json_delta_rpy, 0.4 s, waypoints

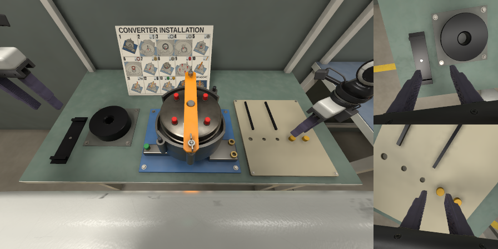R 398 -424 74, -1 1 -100, 40 -92 -1, 38. L 425 437 192, 0 0 -100, -1 -100 0, 60. Base. Head 0 57. Camera 140 0 520, 54 0 -84, 0 -100 0

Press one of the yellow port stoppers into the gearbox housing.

{"right": {"position": {"x": 1.2, "y": -12.6, "z": -28.2}, "rotation": {"roll": -0.2, "pitch": -0.3, "yaw": 0.0}}, "left": {"position": {"x": 0.0, "y": 0.1, "z": -0.1}, "rotation": {"roll": 0.1, "pitch": 0.1, "yaw": 0.0}}, "base": {"forward": 0.1, "left": -0.1, "turn_left": 0.0}, "head": {"pan": 0.1, "tilt": 0.0}}
